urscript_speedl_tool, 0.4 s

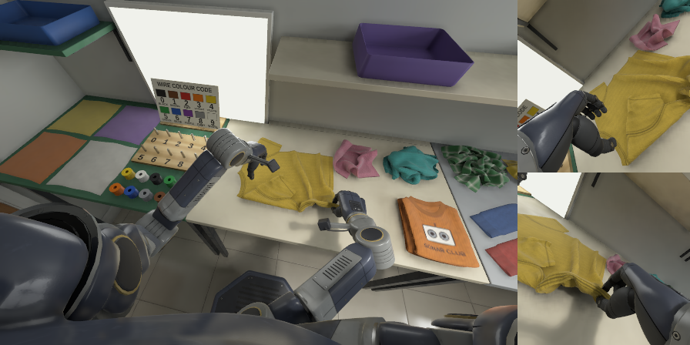R 258 592 274, -2 95 30, 21 -29 93, 0, tips 16 40 123, 17 54 124, 6 45 63, -10 43 56, -22 42 51. L -7 513 374, 0 100 0, -43 0 -90, 51, tips 15 -14 124, 21 -80 125, 4 -80 125, -13 -80 122, -28 -82 109. Base. Head 11 55. Camera 1412, 0 82 57, 100 0 0

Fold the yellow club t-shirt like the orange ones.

speedl(in_tool([-0.007, -0.002, -0.005, 0.10, -0.13, -0.22]), a=5) # right
rq_move(255) # right
set_thumb([0.000, 0.000, 0.000]) # right
set_index([0.000, 0.000, 0.000]) # right
set_middle([0.000, 0.000, 0.000]) # right
set_ring([0.000, 0.000, 0.000]) # right
set_little([0.000, 0.000, 0.000]) # right
speedl(in_tool([-0.077, 0.009, 0.012, 0.00, 0.01, 0.03]), a=5) # left
rq_move(118) # left
set_thumb([0.000, 0.000, 0.000]) # left
set_index([0.000, 0.000, 0.000]) # left
set_middle([0.000, 0.000, 0.000]) # left
set_ring([0.000, 0.000, 0.000]) # left
set_little([0.000, 0.000, 0.000]) # left
set_base([0.000, 0.000, 0.000])
set_head([0.00, 0.00])
